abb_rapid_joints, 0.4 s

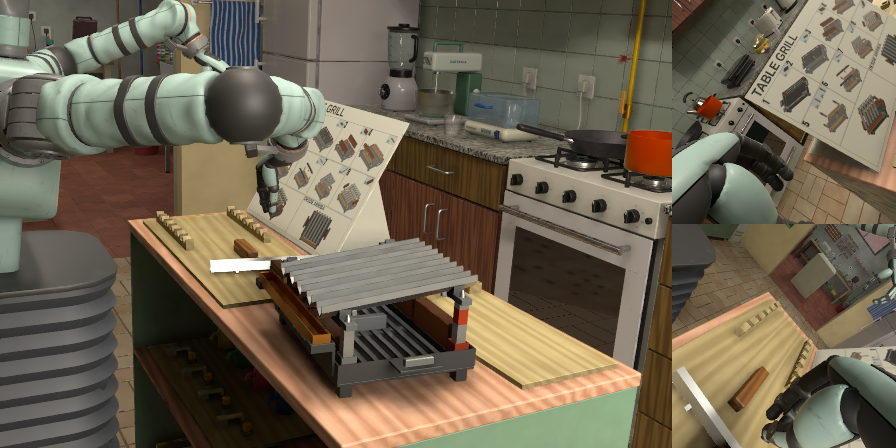R joints 85 76 -77 117 -79 56 126, 428 -144 1005, 5 1 -100, 4 100 1, 0, tips 13 33 105, 18 47 106, 4 44 106. L joints 51 85 -18 99 120 -90 28, 509 370 1117, 0 -1 -100, -90 44 0, 40, tips 13 -13 104, 18 -65 105, 3 -66 105. Torso joints 249. Base. Camera -73 -1350 1340, 44 85 -27, 89 -45 4
T_ROB_R: MoveAbsJ [85.5,76.2,-76.7,116.8,-79.1,56.1,126.2], vmax, fine, tool0;
T_ROB_R: g_MoveTo 0.5;
T_ROB_R: Set_thumb [12.6,32.6,104.6];
T_ROB_R: Set_index [17.8,47.4,105.6];
T_ROB_R: Set_middle [3.7,43.9,105.7];
T_ROB_L: MoveAbsJ [50.5,84.5,-17.7,98.6,120.2,-90.3,27.9], vmax, fine, tool0;
T_ROB_L: g_MoveTo 39.8;
T_ROB_L: Set_thumb [12.9,-13.1,104.3];
T_ROB_L: Set_index [17.8,-65.4,105.2];
T_ROB_L: Set_middle [3.2,-65.6,105.0];
Set_torso [248.7];
Set_base [0.0,0.0,0.0];

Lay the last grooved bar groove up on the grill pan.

T_ROB_R: MoveAbsJ [84.8,75.8,-77.4,117.4,-80.8,54.3,128.8], vmax, fine, tool0;
T_ROB_R: g_MoveTo 18.9;
T_ROB_R: Set_thumb [12.5,20.7,104.8];
T_ROB_R: Set_index [18.0,57.6,106.0];
T_ROB_R: Set_middle [3.7,58.6,106.7];
T_ROB_L: g_MoveTo 39.9;
T_ROB_L: Set_thumb [13.0,-12.9,104.2];
T_ROB_L: Set_index [17.7,-65.4,105.1];
T_ROB_L: Set_middle [3.3,-65.6,105.0];
